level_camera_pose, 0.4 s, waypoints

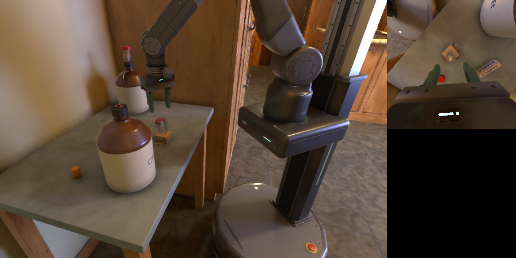R -123 316 715, 0 100 0, -79 0 -61, 58. Camera 460, 0 50 87, 100 0 0
R469579429500600500421500439058

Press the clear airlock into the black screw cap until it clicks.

R470586429500600500440500420058
